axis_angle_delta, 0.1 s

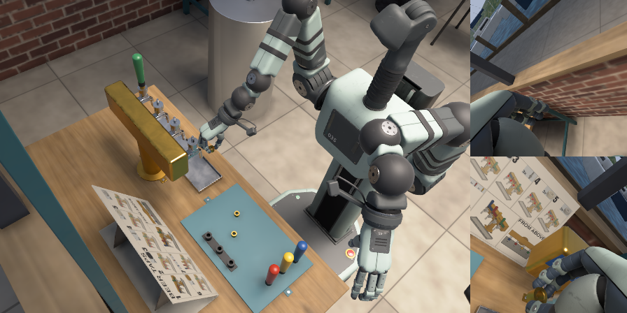R 439 -245 270, 1 1 -100, 96 -28 0, 12, tips 13 25 104, 21 49 106, 5 50 105, -8 35 50. L 497 301 543, 1 0 -100, -66 -75 -1, 81, tips 13 10 103, 18 -89 104, 3 -89 105, -11 -90 102. Base. Camera 862 337 1237, -39 -43 -81, -80 60 7

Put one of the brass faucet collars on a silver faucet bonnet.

right position: 0.2 -0.8 0.7; rotation: 0.09 0.50 0.86 1.2; gripper: 0.0; thumb: 0.1 0.6 -0.2; index: -0.1 -0.4 -0.2; middle: 0.0 -0.2 -0.1; ring: 0.0 0.0 0.0
left position: 0.2 0.1 -0.1; rotation: -0.50 0.86 0.12 0.1
base: 0.0 0.0 0.0
